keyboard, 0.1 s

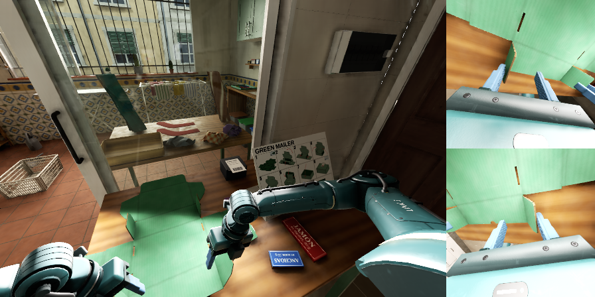R -7 509 242, -27 96 -10, 88 28 38, 62. L -231 503 151, 28 95 10, 81 -29 52, 62. Base. Camera 582, 0 50 87, 100 0 0

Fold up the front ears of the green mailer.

R> a9 f1 s3 j2 x12 L> d9 f1 w4 q2 l2 x12
